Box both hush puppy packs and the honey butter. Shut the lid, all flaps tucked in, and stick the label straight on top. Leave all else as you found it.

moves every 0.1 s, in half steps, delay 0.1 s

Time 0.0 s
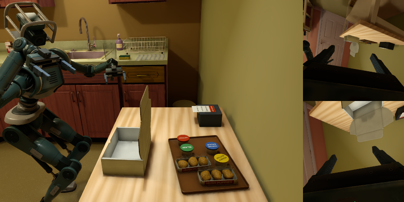C523 R416560456579543456545508589110e333592448 L437616605522535409597499523110e369622699

hold
R500494500 L500494500
R500482500e500482500 L500482500e500482500
R500464500e500464500 L500464500e500464500
R500452500e500452500 L500450500e500452500
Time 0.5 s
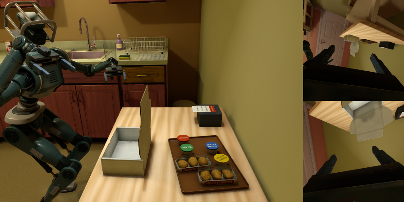C523 R416557456579543456545508589110e333590448 L437613605521535409597499523110e369621699

R500446500e501448499 L500446500e503452500
R500450500e501450499 L500450500e503454500
R500458500e500458500 L500458500e500458500
R500464500e500462500 L500462500e497460500
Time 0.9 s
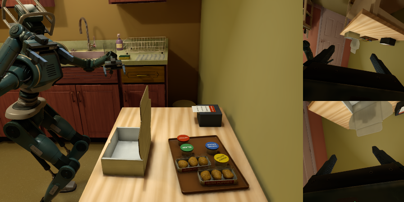C523 R416545456579543456545508589110e334578448 L437602605521535409597499523110e370608699

R500470500e497470500 L500470500e494462500
hold
hold
hold
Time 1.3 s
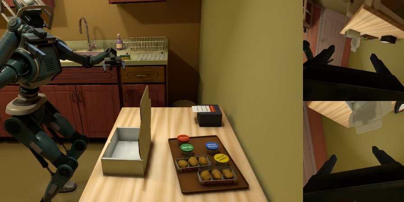C523 R416542456579543456545508589110e333574448 L437598605522535409597499523110e369604699

hold
hold
R500498500
B500499500
B501497501
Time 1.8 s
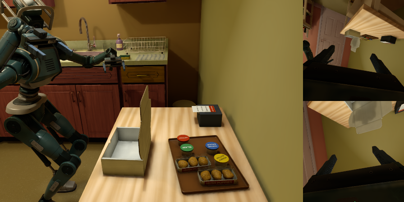C523 R416542456579543456545508589110e333574448 L437598605522535409597499523110e369604699

B502494501
B503491502
B504488502
B505485503
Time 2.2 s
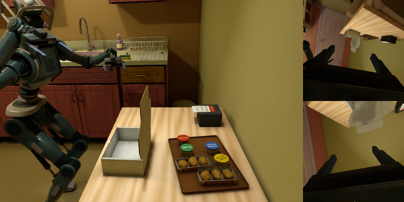C523 R417542454579543456545508589110e334574446 L438598603522535409597499523110e369604697

B505483503
B506481504
B507479504
B508477504
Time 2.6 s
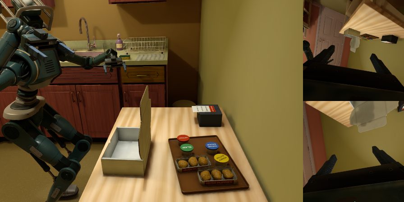C523 R421542446580543457544508589110e339574437 L440598596523535409597499524110e371604689

B508475505
B509472505
B510470506
B510469506
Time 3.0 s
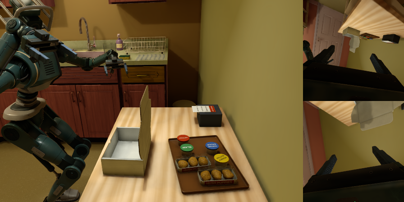C523 R426541438580543458543508590110e343574429 L443598588524535409597499525110e372604681

B511467507
B511465507
B512464507
B512463507
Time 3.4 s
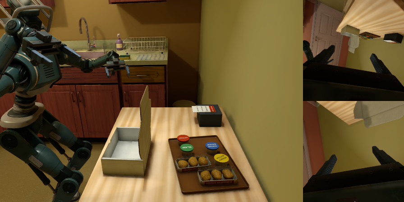C523 R435542424581543460541508591110e353574412 L448598574526535410596499528110e376604665

B512462507
B513461507
B513460507
B513459508
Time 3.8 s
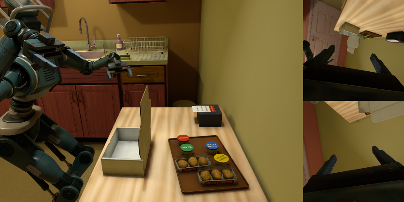C523 R443542410582543462539508592110e361574397 L454598560528535410596499530110e379604649

B513459508
B514459508
B514459508
B514458508
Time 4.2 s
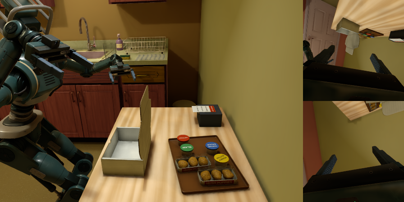C523 R452542397583543463537508593110e369574384 L459598548530535411595499532110e382604637

B513459508
B513459508
B513460508
B513460508
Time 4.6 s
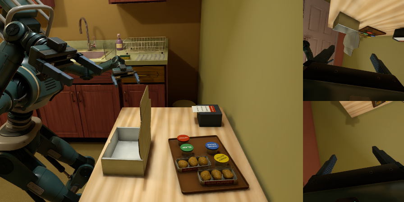C523 R463542381584543466535508593110e382574364 L466598532532535412594499534110e388604617

B513461507
B513463507
B512464507
B511465507
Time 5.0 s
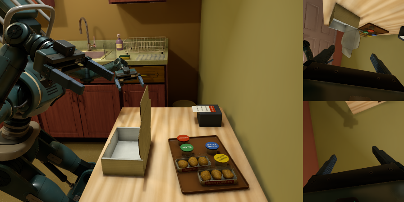C523 R471542370584543467533508594110e389574353 L472598521534535413593499536110e391604606

B511466506
B511468506
B510469506
B509471506
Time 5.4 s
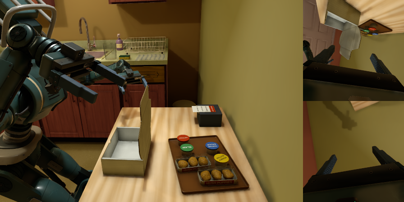C523 R480542359585543469531508595110e399574340 L478598509535535413593499538110e396604593

B509473505
B508476505
B507478504
B506480504
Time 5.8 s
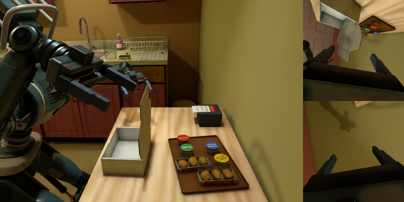C523 R487542349585543470530508595110e407574328 L483598500537535414592499539110e400604581

B506482503
B505484503
B504487503
B503490502
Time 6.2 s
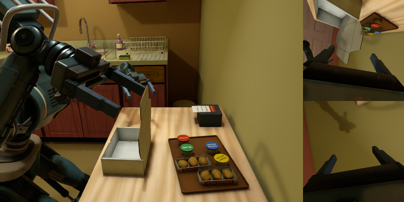C523 R491542344586543471529508595110e411574323 L485598495538535414592499540110e402604576

B503492501
B502495501
hold
hold
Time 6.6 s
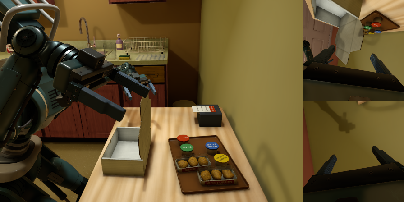C523 R493542342586543471528508596110e413574320 L487598493538535414592499540110e403604573

hold
hold
R501512516507488507460 L501500507509502495460
R502524534517478515460 L502500514517504492460
